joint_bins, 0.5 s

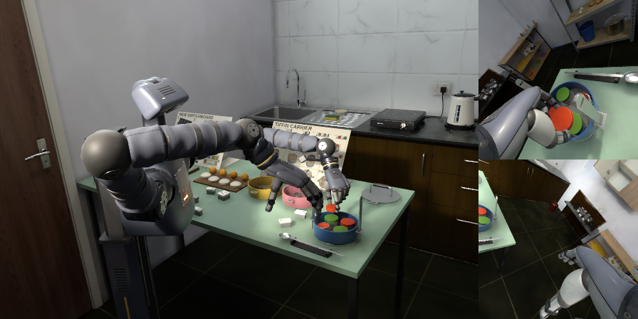R joints -6 130 26 121 105 -56 50, 462 -270 323, 0 0 -100, 100 0 0, 96, tips 15 -12 123, 21 106 124, 4 106 125, -13 107 122, -28 104 102. L joints 86 41 -89 73 114 -61 -49, 623 182 97, 0 0 -100, -31 95 0, 29, tips 15 -16 124, 15 -76 125, 6 -45 63, -10 -42 56, -22 -42 51. Torso joints 626. Base. Camera 440 -1147 764, -11 94 -33, 99 9 -7

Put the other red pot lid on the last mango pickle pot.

128 128 128 128 128 128 128 255 128 128 128 128 128 128 128 128 128 128 128 128 128 128 128 121 121 131 149 125 124 116 36 129 128 128 128 128 128 128 128 128 127 127 128 128 128 128 128 128 128 128
